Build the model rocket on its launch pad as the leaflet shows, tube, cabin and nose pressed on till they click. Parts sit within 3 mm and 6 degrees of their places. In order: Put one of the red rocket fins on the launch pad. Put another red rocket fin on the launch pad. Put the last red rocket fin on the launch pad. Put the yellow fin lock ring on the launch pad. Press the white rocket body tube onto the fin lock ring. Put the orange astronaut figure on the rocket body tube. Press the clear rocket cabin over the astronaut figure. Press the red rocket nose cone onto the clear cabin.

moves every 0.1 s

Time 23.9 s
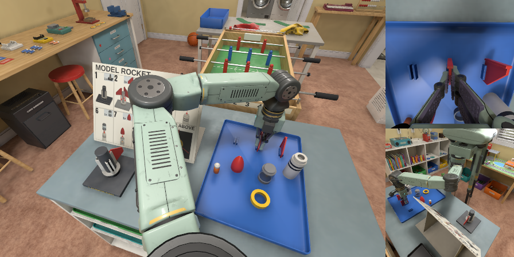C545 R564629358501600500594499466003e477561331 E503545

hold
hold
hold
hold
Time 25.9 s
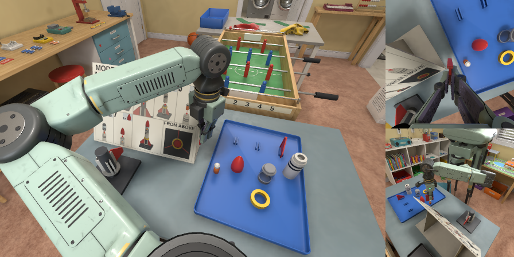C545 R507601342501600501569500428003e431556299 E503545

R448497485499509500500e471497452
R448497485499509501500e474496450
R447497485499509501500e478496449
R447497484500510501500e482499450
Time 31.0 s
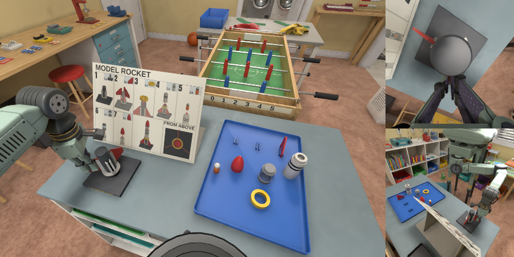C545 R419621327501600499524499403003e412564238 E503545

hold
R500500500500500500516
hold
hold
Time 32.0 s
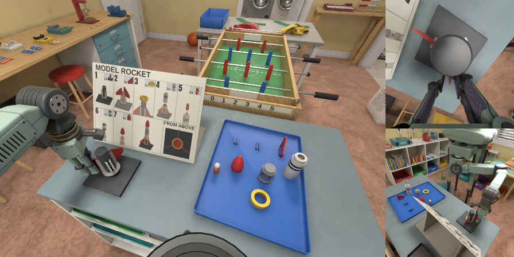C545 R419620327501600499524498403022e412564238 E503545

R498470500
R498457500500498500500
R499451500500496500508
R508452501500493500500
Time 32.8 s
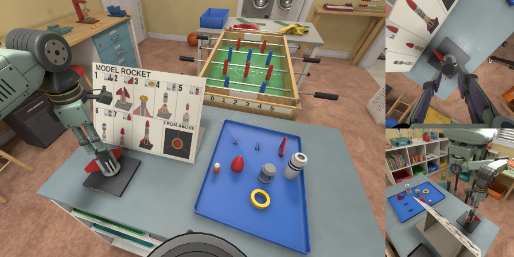C545 R432593330500600499540499408036e416548242 E503545

R554505508500492500500
R554505508500492500500
R555505508500492499500e503495527
R554506508500492499500e502502531
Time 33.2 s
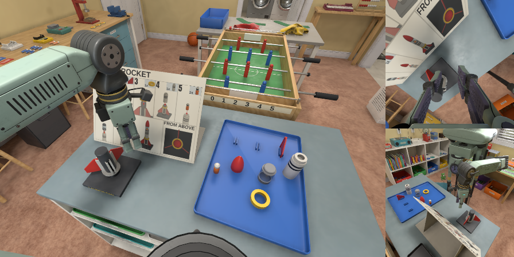C545 R456595333500600499550499414036e418544252 E503545

R553506508500492499500e504502534
R555505508500492499500e504506539
R555504508500492499500e508503542
R554505508500491500500e510504544
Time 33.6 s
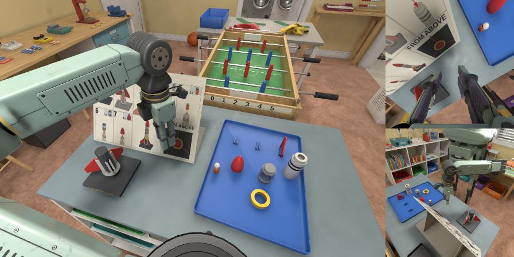C545 R482597337500600499562499421036e420545268 E503545

R553506508501491500500e514505545
R554506508501492499500e519499543
R554505507500492499500e522501544
R554504507500492499500e525505546
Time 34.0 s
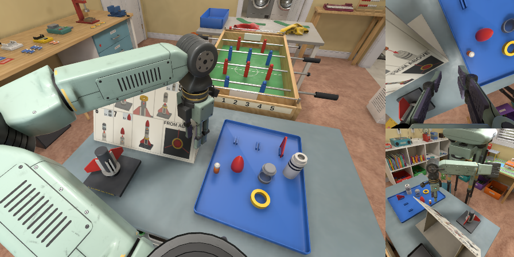C545 R505600340500600499571499430036e428545288 E503545

R555505508500492499500e530501545
R552505509501491500500e532503543
R554504508501491500500e535508543
R555505508500492499500e539505539
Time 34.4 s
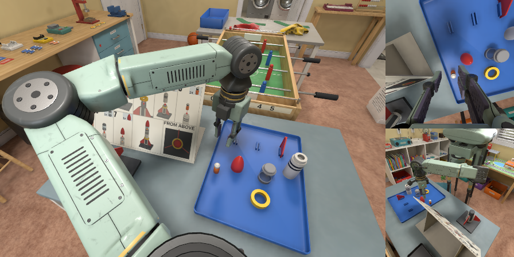C545 R528602343500600499579500439036e442547307 E503545

R553505508500492499500e541497532
R554504508501492499500
R554505508501492500500e546504530
R553505508501492500500e546513529
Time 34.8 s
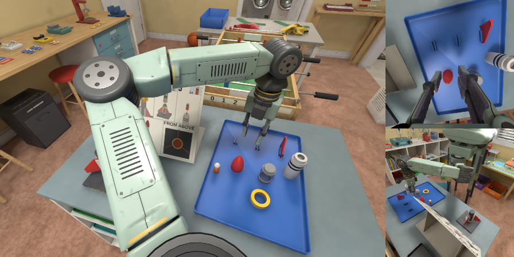C545 R551604346499600499586500449036e462547321 E503545

R554505508501491499500e548511525
R554505508500492499500
R552506508500493499500
R548509508501493499500
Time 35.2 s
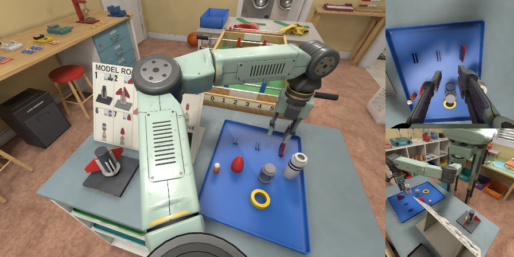C545 R574607350500600499591500459036e483550330 E503545

R542512507501493500500
R526515505501495500500
R513517503
R504511502
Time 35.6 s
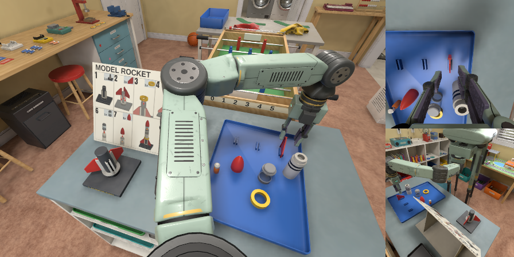C545 R583612351499600500594501465036e495552332 E503545

hold
R499500500
hold
hold
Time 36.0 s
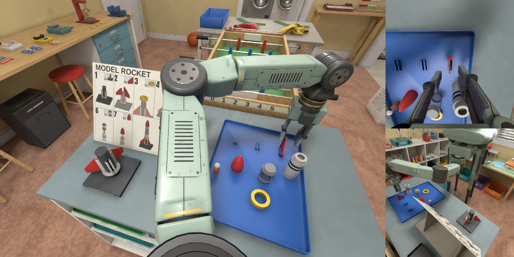C545 R584613351500600500593500465036e495553333 E503545

hold
R500512500500499499500
R499525500500499499485
R498529500
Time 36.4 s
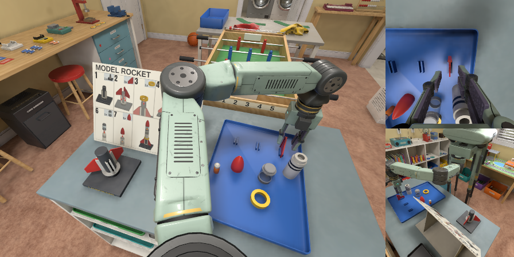C545 R583620351500600500594500465035e495555333 E503545

R499526500
R500521500
R500517500
R500510500
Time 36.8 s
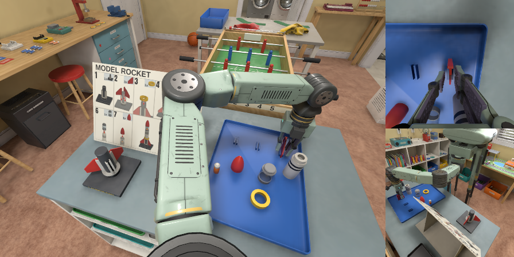C545 R583628351500600500594500465021e494559334 E503545

hold
hold
R500499500500500500479
hold
R500500500
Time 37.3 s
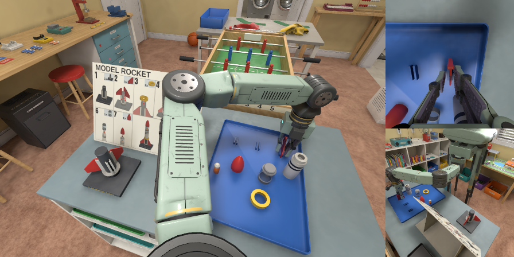C545 R583629351500600500594500465016e494560334 E503545

hold
hold
hold
hold
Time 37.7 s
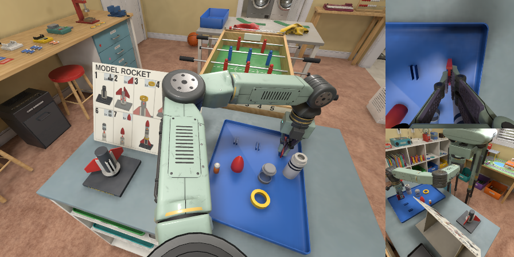C545 R583629351500600500594500465003e494560334 E503545

hold
hold
hold
R500488500
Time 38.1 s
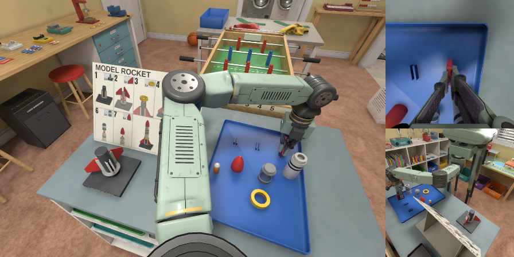C545 R583629351500600500594500465003e494560334 E503545

R500475500
R500465500500497500500
R498462500500493500500
R487462498500489500500
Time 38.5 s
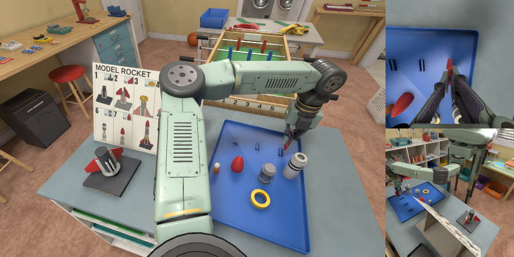C545 R583616351500600500595500470003e494553333 E503545

R475462496500486500500
R461472493499486500500
R453485492499488501500
R448494491499489501500e452504488
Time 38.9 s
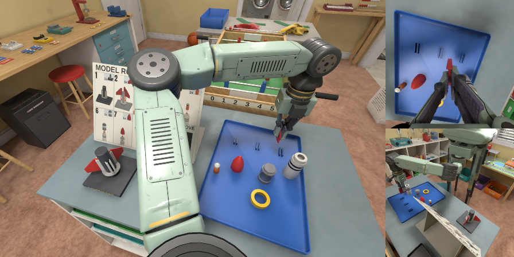C545 R568604349501600500599499489003e480545327 E503545

R447496491499489501500e450514488
R446497491499489500500e450510483
R446497491499489501500e452502477
R446497490499489501500
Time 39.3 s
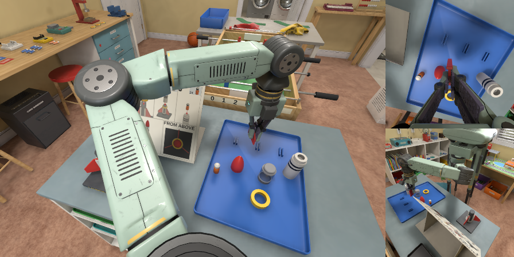C545 R546602345501600500600499505003e458549320 E503545

R446497490499489501500
R446496491500489501500
R446496491500488501500
R447497491499489500500
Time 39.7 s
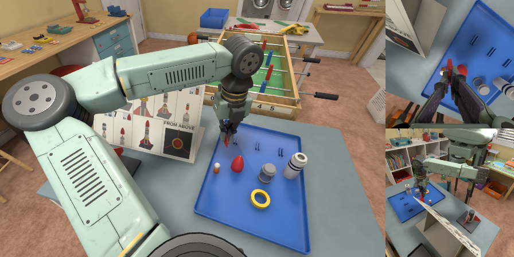C545 R523600341500600501598500522003e440548305 E503545

R446497491499489500500
R447496491499489501500
R447496491499488501500e473499455
R447496491500488501500
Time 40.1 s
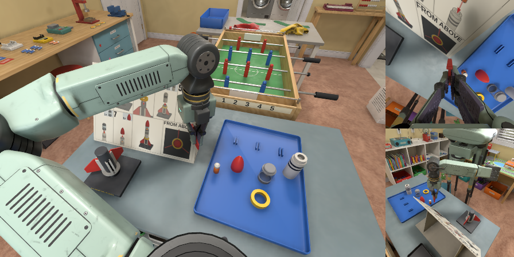C545 R500598337500600500592500538003e425549286 E503545

R448496491500489501500
R446496491500489501500
R446496491499489500500
R447497490499489501500
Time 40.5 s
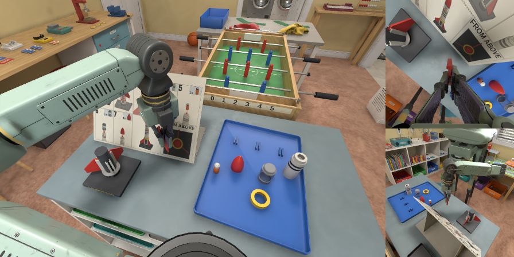C545 R480597333500600500586500551003e417552267 E503545

R448497491500489501500
R450496492500489501500
R457496493500491501500e498497470
R466497494500493501500e500495477
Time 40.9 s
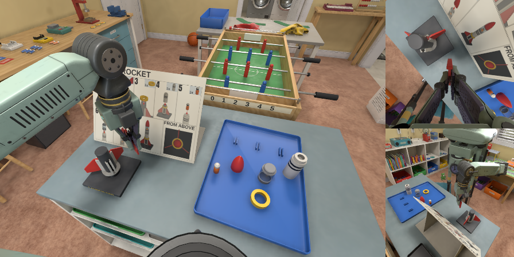C545 R456595329500600500576500565003e415553251 E503545

R476498496500495501500
R487500498500497500500
hold
R500500500
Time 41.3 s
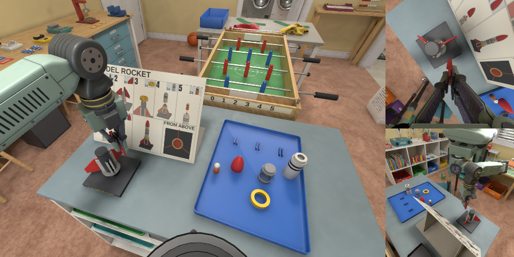C545 R449595328500600500572500569003e414553247 E503545

hold
hold
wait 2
R495502494
R489505489
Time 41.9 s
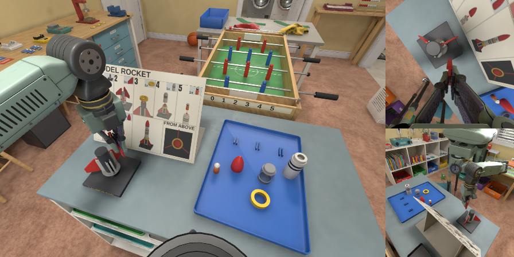C545 R448596326500600500573500569003e414553246 E503545

R486508486e502498480
R486510487e504491477
R488511490e503495482
R491512493
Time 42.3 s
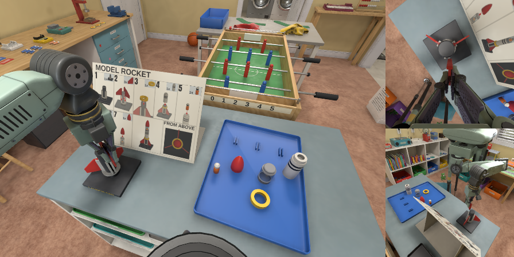C545 R442600322500600500572500569003e415552237 E503545

R495512496
R497511498500500501500
R499509500
R499507501
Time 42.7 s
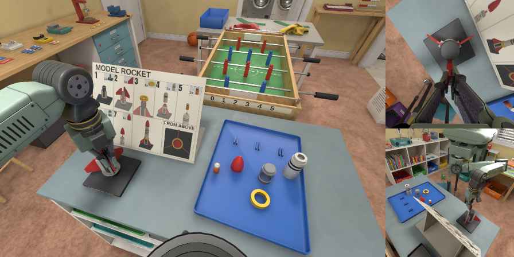C545 R441604321499600500572501569003e415554236 E503545

R500505501
R500504500
R500503500
R500503500
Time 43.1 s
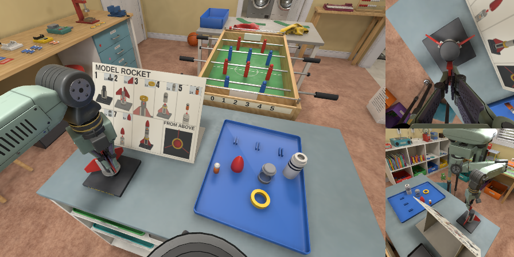C545 R441606321499600500572501569003e414555236 E503545

hold
hold
hold
R500507500
R500514500
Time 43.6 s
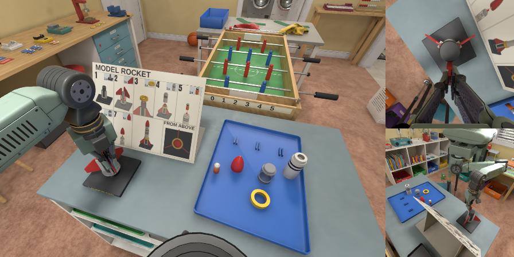C545 R441607321499600500572501569003e414556236 E503545

R500520500
R500522500
R500521500
R500518500
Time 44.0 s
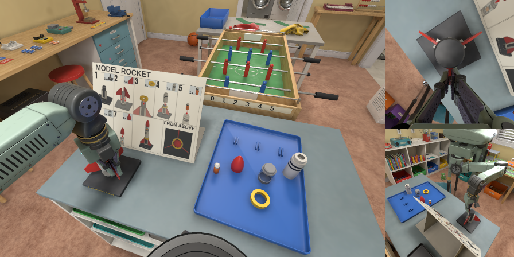C545 R441616321499600499572501569003e413560236 E503545

R500513500
R500508500
R500504500
R500502500
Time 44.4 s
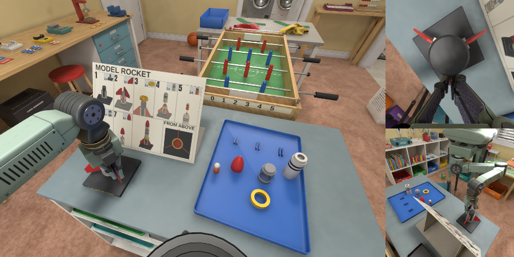C545 R441620321499600500572501569003e413562235 E503545

R500501500
hold
hold
R500500500500500500516
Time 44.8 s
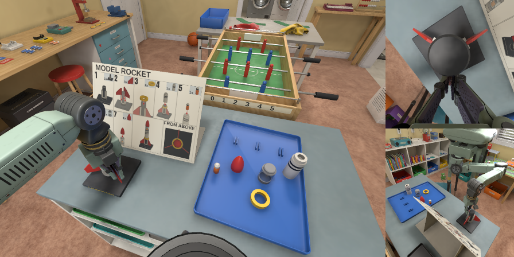C545 R441621321499600500572501569003e413562235 E503545

hold
hold
hold
hold
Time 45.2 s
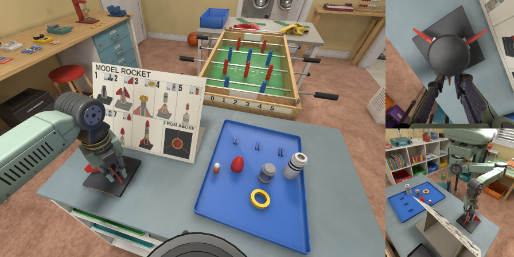C545 R441621321499600500572501569022e413562236 E503545

hold
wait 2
R501486499500500500506
R501470499
R501458498500504500500
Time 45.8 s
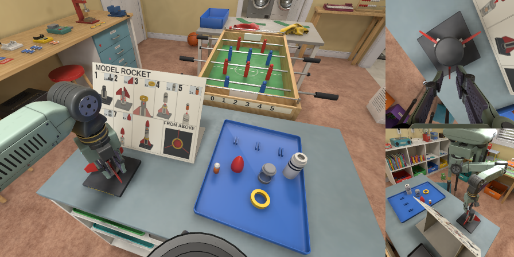C545 R441612321499600500573501569028e413559235 E503545

R504453498500509500540
R513453497501516500540
R524460496501521501540e502490507
R538479494501522501540e500496511
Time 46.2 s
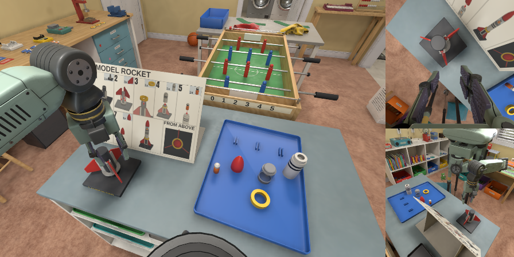C545 R449594319498600502587500549051e415552236 E503545

R549497493501520500534
R553507493501519500500
R554509493501518500500
R554510493501518500500
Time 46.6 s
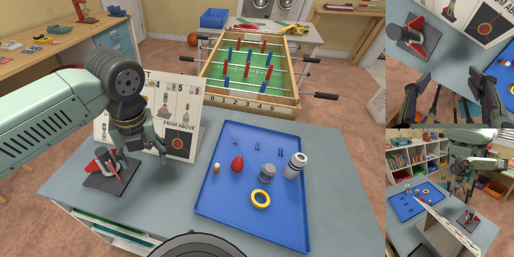C545 R471596316498600504597501523081e415551244 E503545

R554510492501518500500
R555509492501519499500
R555509492501519499500
R555510493501519499500
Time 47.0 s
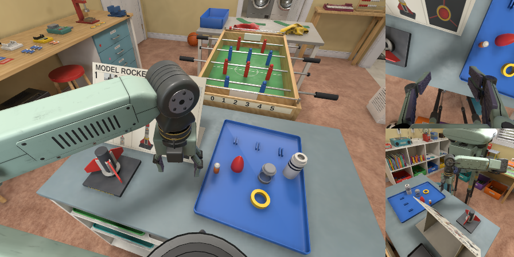C545 R494600313499600506600501496081e417547259 E503545

R555510493501518499500
R555509492501518498500e519494554
R554509492501518498500e523507563
R554510493501518498500e529507564
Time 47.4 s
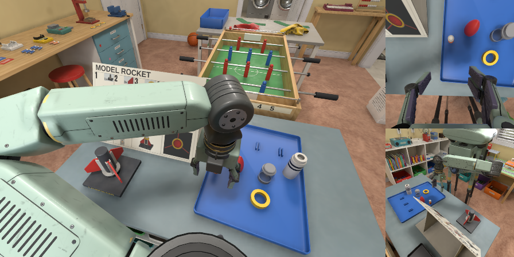C545 R517604310502600508595501470081e426545283 E503545

R555510493501519498500e537508564
R554509492501518499500e544509562
R553510492501517499500e548504554
R549512494501516498500e547499541
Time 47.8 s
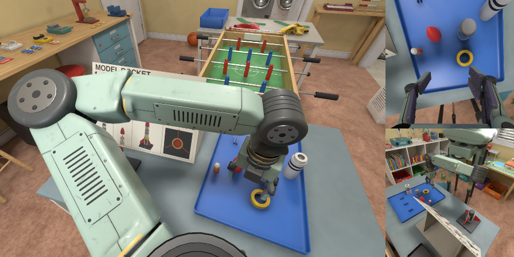C545 R539608306504600508584501446081e444546308 E503545

R543515495501515498500e541500532
R528518497501510498500e528504521
R515518499501505499500
R506511500
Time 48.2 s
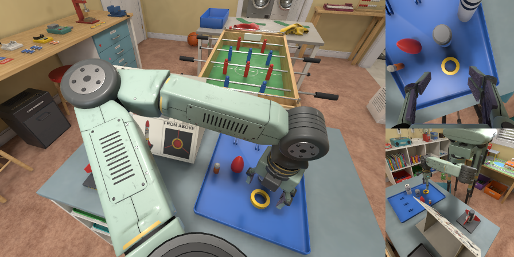C545 R550616305506599509577501436081e457547319 E503545

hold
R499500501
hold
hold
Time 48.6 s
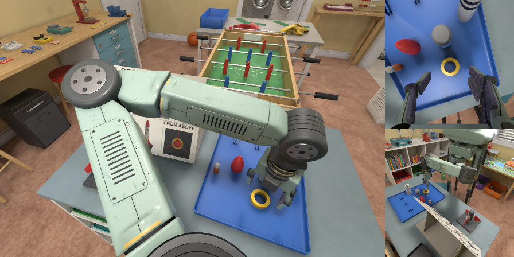C545 R550616305507599509577500436081e458547319 E503545

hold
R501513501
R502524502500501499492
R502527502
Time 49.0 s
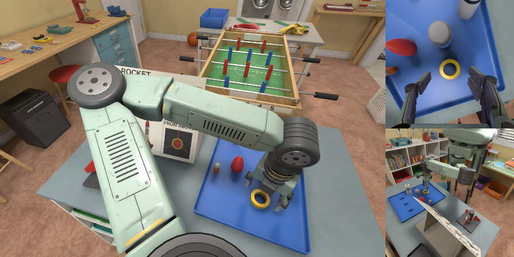C545 R550621306507599509577500436080e458549320 E503545

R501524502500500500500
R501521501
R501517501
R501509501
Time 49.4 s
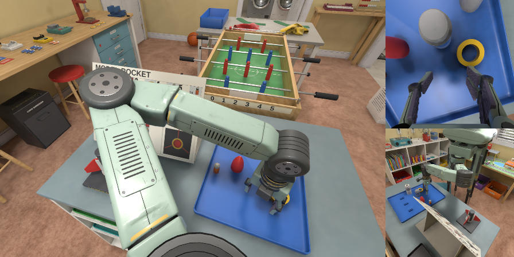C545 R551630307508599509577500436072e460553322 E503545

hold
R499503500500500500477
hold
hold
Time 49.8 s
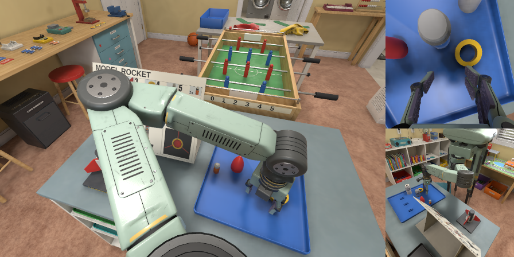C545 R552630306510599509576498436065e459554322 E503545

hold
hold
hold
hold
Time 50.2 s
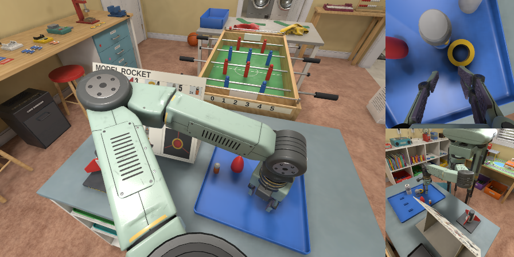C545 R551630307510599509577498436048e459554322 E503545

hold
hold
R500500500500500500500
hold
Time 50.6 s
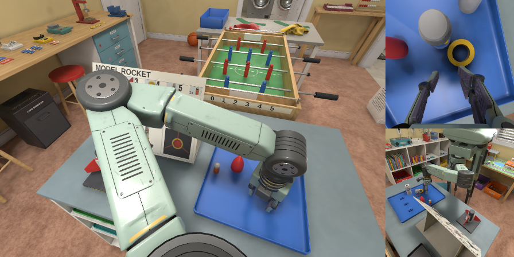C545 R551630306511599509576498436048e458554322 E503545

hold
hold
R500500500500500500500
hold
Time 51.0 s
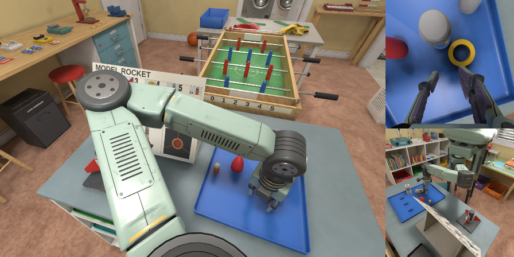C545 R551630306511599509577498436048e458554322 E503545

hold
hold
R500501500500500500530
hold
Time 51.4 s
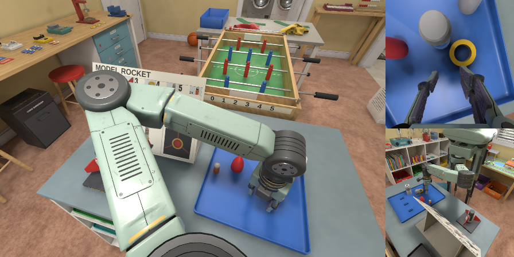C545 R551630306511599509576497436052e458554322 E503545

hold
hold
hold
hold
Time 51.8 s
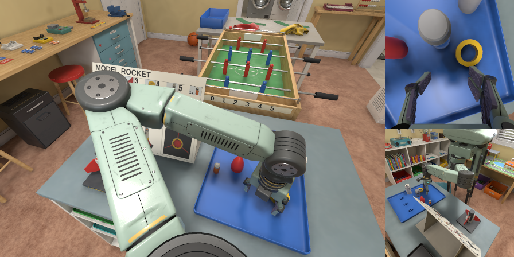C545 R551630306511599509576497436080e458554322 E503545

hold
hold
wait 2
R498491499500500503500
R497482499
